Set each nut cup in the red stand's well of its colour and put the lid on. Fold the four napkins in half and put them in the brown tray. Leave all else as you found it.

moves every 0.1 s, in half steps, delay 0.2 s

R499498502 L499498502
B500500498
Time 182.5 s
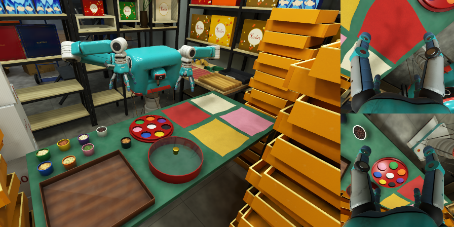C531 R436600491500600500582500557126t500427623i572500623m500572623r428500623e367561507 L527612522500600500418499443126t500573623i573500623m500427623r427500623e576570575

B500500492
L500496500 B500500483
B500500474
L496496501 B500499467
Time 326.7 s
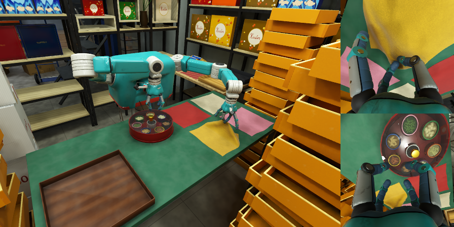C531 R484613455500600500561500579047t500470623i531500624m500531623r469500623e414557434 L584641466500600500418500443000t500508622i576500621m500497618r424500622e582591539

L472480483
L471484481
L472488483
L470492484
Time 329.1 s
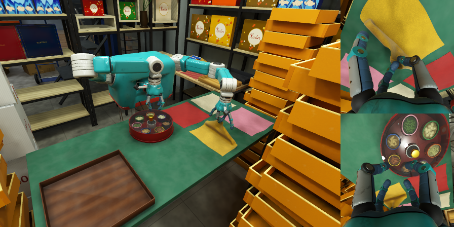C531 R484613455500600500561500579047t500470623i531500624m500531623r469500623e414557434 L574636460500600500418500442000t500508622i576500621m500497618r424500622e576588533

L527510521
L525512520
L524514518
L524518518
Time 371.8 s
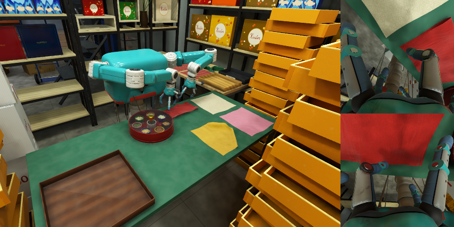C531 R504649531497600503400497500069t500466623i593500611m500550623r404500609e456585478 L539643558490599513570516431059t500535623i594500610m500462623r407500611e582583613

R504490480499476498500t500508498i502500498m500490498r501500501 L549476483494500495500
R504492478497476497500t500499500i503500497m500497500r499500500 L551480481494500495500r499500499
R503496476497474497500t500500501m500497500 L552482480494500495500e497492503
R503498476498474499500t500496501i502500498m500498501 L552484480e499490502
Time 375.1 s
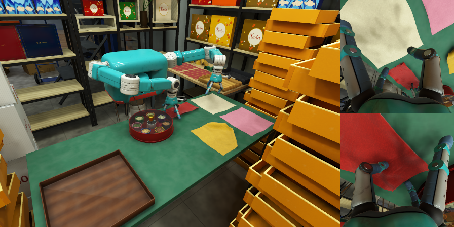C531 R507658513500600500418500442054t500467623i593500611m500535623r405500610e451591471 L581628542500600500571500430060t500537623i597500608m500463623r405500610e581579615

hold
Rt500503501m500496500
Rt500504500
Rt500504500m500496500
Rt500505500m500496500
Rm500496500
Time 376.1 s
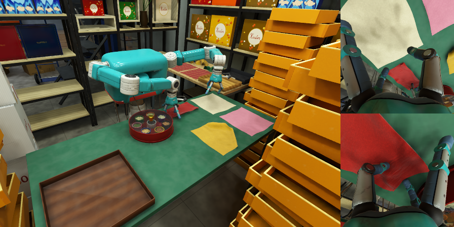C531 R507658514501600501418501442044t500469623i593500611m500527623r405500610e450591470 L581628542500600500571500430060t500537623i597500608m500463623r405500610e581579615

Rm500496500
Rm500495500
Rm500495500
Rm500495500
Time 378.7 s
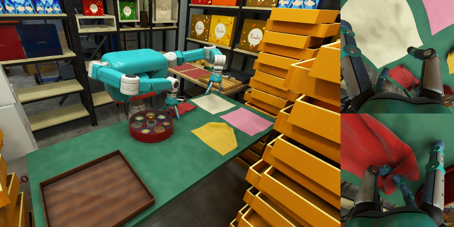C531 R507658513500600500418500442000t500482621i585500618m500494615r419500620e451591471 L581628542500600500571500430060t500537623i597500608m500463623r405500610e581579615

Ri495500503m500471479
Rt500527482m500471477
Rt500529481i498500501m500471474
Rt500531480i499500500m500472473
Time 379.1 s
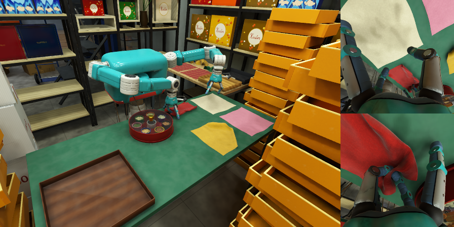C531 R507658513500600500418500442000t500480624i582500619m500491618r418500620e450590470 L581628542500600500571500430060t500537623i597500608m500463623r405500610e581579615

Rt500532479i499500500m500472472
Ri499500501
Ri497500501
Rt500534479i498500501m500472471
Ri500500499
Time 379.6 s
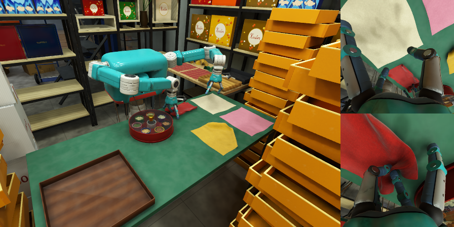C531 R507657513500600500418500442000t500476625i579500621m500488619r418500620e450590470 L581628542500600500571500430060t500537623i597500608m500463623r405500610e581579615

Ri499500500
Rt500534478
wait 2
R503502503
R503494503
R503484503
R503472503
R505466503
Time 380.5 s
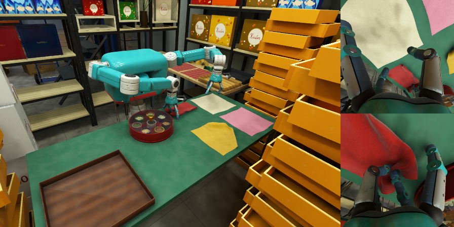C531 R507657513500600500418500442000t500476625i576500622m500488619r418500619e450590471 L581628542500600500571500430060t500537623i597500608m500463623r405500610e581579615

R506464505
R506462505
R507462504
R509464503
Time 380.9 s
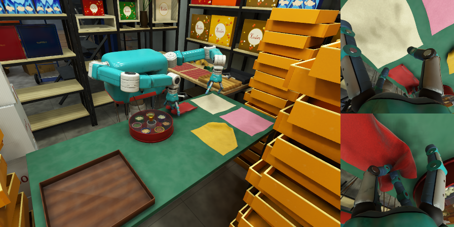C531 R508651514500600500418500442000t500476625i576500622m500487619r418500619e451587471 L581628542500600500571500430060t500537623i597500608m500463623r405500610e581579615

R509466503
R509464503
R508464506
R508464506
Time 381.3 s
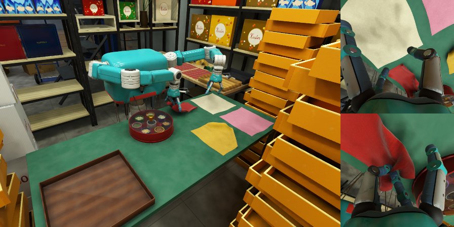C531 R510643514500600500418500442000t500476625i576500622m500488619r418500619e452583473 L581628542500600500571500430060t500537623i597500608m500463623r405500610e581579615

R509464503
R509464503
R510466505
R508470506
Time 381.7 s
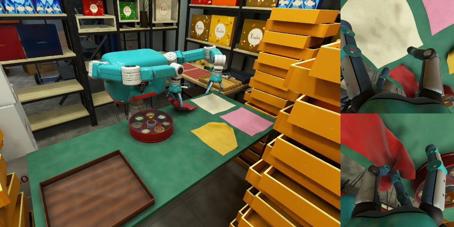C531 R512636515500600500418500442000t500476625i576500622m500488619r417500619e453579475 L581628542500600500571500430060t500537623i597500608m500463623r405500610e581579615

R506474505
R504482501
R502488501
hold
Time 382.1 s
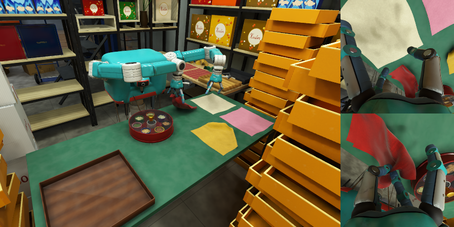C531 R514630516500600500418500442000t500476625i576500622m500488619r417500619e454576477 L581628542500600500571500430060t500537623i597500608m500463623r405500610e581579615

hold
hold
R500498500
hold
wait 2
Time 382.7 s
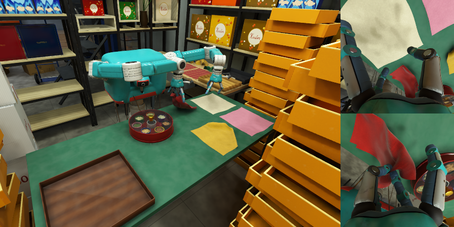C531 R515629516500600500418500442000t500476625i576500622m500488619r417500619e454575477 L581628542500600500571500430060t500537623i597500608m500463623r405500610e581579615

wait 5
R502488501
R504478501
R509466502
R515456500
R516450499
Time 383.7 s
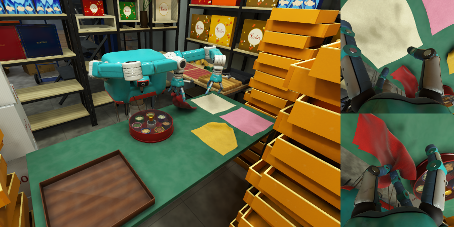C531 R515627515500600500418500442000t500476625i576500622m500488619r417500619e454574478 L581628542500600500571500430060t500537623i597500608m500463623r405500610e581579615

R516448497
R513446494
R507448489
R503450482
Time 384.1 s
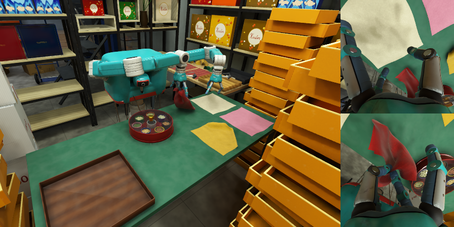C531 R519617515500600500418500442000t500476625i576500622m500488619r417500619e455570481 L581628542500600500571500430060t500537623i597500608m500463623r405500610e581579615

R499450475
R496452472
R493456469
R490458467
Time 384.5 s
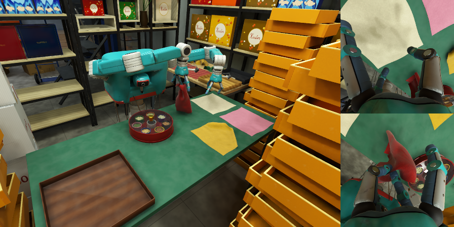C531 R520607511500600501418500442000t500476625i576500622m500488619r417500619e454565483 L581628542500600500571500430060t500537623i597500608m500463623r405500610e581579615

R488458468
R489464472
R493470477
R495478485
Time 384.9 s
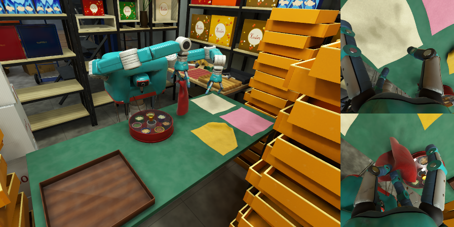C531 R518598504500600501418500442000t500476625i576500622m500488619r417500619e452561481 L581628542500600500571500430060t500537623i597500608m500463623r405500610e581579615

R496486493498500499500
R497492497
hold
hold
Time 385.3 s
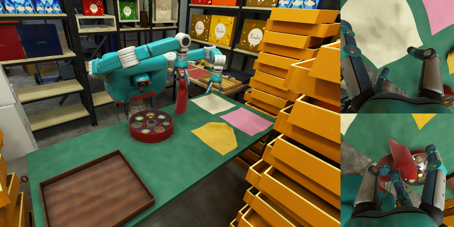C531 R517594500500600500418500442000t500476625i576500622m500488619r417500619e450559480 L581628542500600500571500430060t500537623i597500608m500463623r405500610e581579615

hold
hold
hold
R499498504
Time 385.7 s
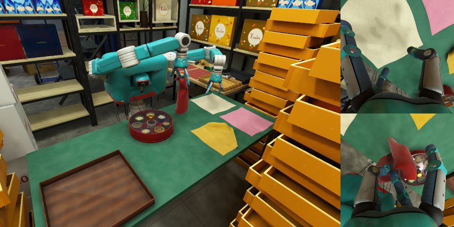C531 R517593499500600500418500442000t500476625i576500622m500488619r417500619e450558480 L581628542500600500571500430060t500537623i597500608m500463623r405500610e581579615

hold
hold
hold
B503500500
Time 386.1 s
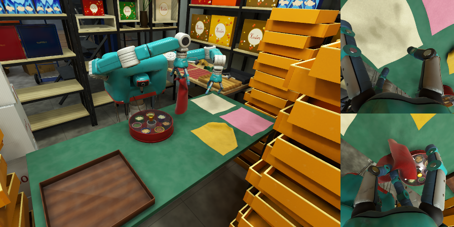C531 R517593500500600500418500442000t500476625i576500622m500488619r417500619e450559481 L581628542500600500571500430060t500537623i597500608m500463623r405500610e581579615

B514500500
R499498498 B529500500
B540500500
B543500500
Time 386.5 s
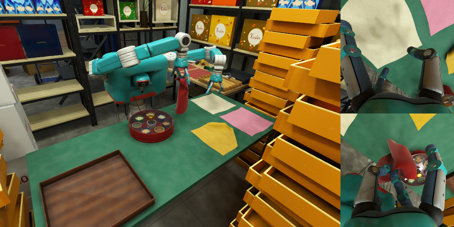C531 R518593499500600499418500442000t500476625i576500622m500488619r417500619e452558478 L582628541500600500571499430060t500537623i597500608m500463623r405500610e582579613

B539500500
R497496505500500500500 B526500500
hold
R494494508
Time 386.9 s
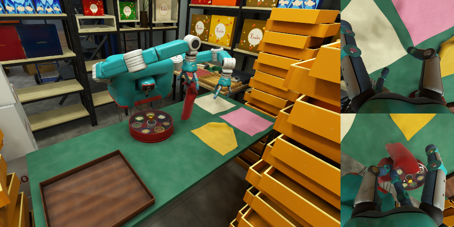C531 R528594483500600500418500442000t500476625i576500622m500488619r417500619e461559464 L593628526500600500571500430060t500537623i597500608m500463623r405500610e592579599

hold
hold
hold
L499498502
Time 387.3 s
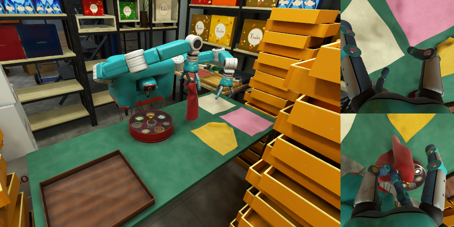C531 R529593482500600500418500442000t500476625i576500622m500488619r417500619e463558462 L594628524500600500571500430060t500537623i597500608m500463623r405500610e594579597

hold
hold
hold
hold
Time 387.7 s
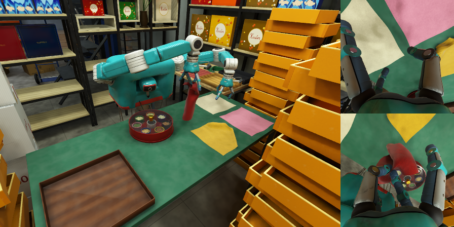C531 R530593482500600500418500442000t500476625i576500622m500488619r417500619e463559462 L594628524500600500571500430060t500537623i597500608m500463623r405500610e594579597

hold
hold
hold
hold
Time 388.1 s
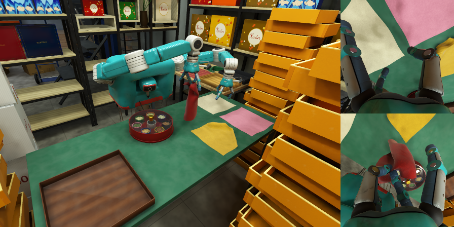C531 R530593482500600500418500442000t500476625i576500622m500488619r417500619e463559462 L594628524500600500571500430060t500537623i597500608m500463623r405500610e594579597

hold
hold
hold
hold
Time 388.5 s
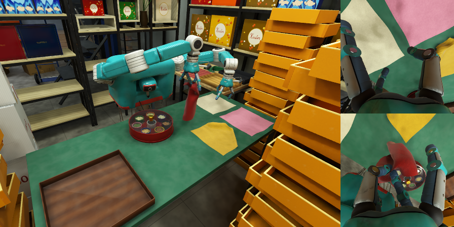C531 R530593482500600500418500442000t500476625i576500622m500488619r417500619e463559462 L594628524500600500571500430060t500537623i597500608m500463623r405500610e594579597

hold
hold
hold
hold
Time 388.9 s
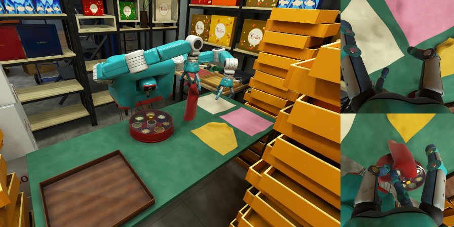C531 R530593482500600500418500442000t500476625i576500622m500488619r417500619e463559462 L594628524500600500571500430060t500537623i597500608m500463623r405500610e594579597

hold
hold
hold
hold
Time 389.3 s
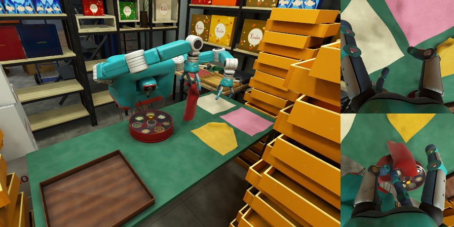C531 R530593482500600500418500442000t500476625i576500622m500488619r417500619e463559462 L594628524500600500571500430060t500537623i597500608m500463623r405500610e594579597

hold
R498496501
R496496493499504498500
R492498481499506498500
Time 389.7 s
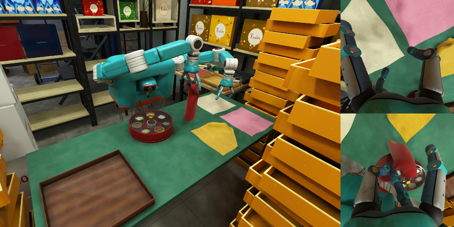C531 R530593482500600500418500442000t500476625i576500622m500488619r417500619e463559462 L594628524500600500571500430060t500537623i597500608m500463623r405500610e594579597

R490498466497510497500
R486496454497516497500
R480496441496520495500
R478496427494524493500
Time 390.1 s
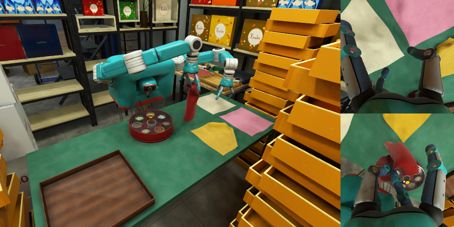C531 R528593477501600499416500446000t500476625i576500622m500488619r417500619e461558459 L594628524500600500571500430060t500537623i597500608m500463623r405500610e594579597

R476496420494526493500
R474496420494528493500
R471496419494528493500
R469496419493528492500
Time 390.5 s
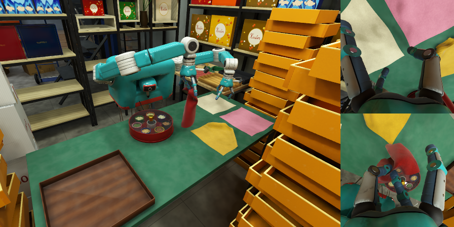C531 R524593462505600495408502461000t500476625i576500622m500488619r417500619e453558452 L594628524500600500571500430060t500537623i597500608m500463623r405500610e594579597

R464498423493526492500
R459498427493524492500
R453498426495522489500
R450500430497522489500
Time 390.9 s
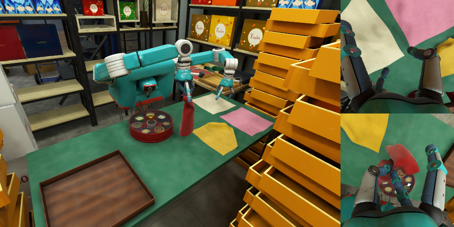C531 R518593445509599489402506481000t500476625i576500622m500488619r417500619e444559444 L594628524500600500571500430060t500537623i597500608m500463623r405500610e594579597

R444502433497522489500
R443502436494520487500
R443502436494520487500
R443502436497520489500
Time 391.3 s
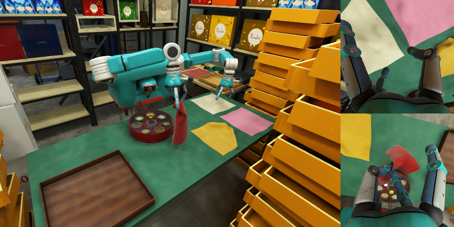C531 R507594429514598483401514497000t500476625i576500622m500487619r417500619e430560437 L594628524500600500571500430060t500537623i597500608m500463623r405500610e594579597

R443502436497520489500
R441502436495522489500
R444502438495522489500
R443502436497520489500
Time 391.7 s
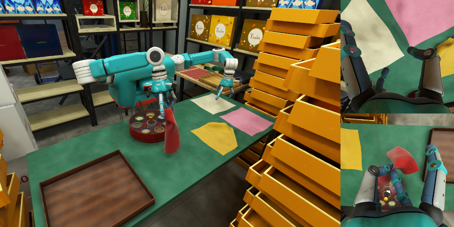C531 R495595414520595477403523511000t500476625i576500622m500487619r417500619e415563432 L594628524500600500571500430060t500537623i597500608m500463623r405500610e594579597

R442502434496520487500
R442500434494522487500
R443502436495522489500
R446502437497520489500
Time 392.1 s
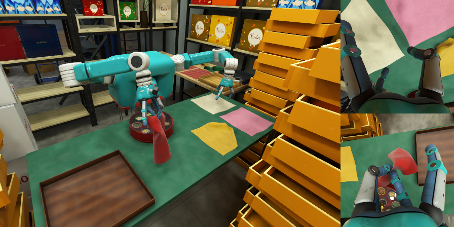C531 R483596400524592470409532525000t500476625i576500622m500487619r417500619e402566430 L594628524500600500571500430060t500537623i597500608m500463623r405500610e594579597

R444504433496520487500
R446502433494520487500
R446504433494518487500
R446504433495516485500
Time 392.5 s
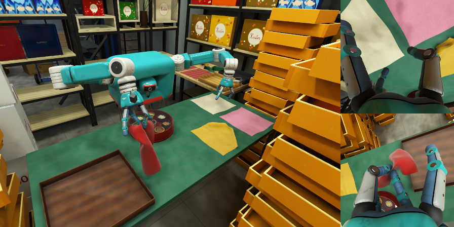C531 R471597385527589463417541538000t500476625i576500622m500487619r417500619e392568431 L594628524500600500571500430060t500537623i597500608m500463623r405500610e594579597

R448504432497514482500e468508505
R448506432495512483500
R450506430495514483500
R450506430495514485500
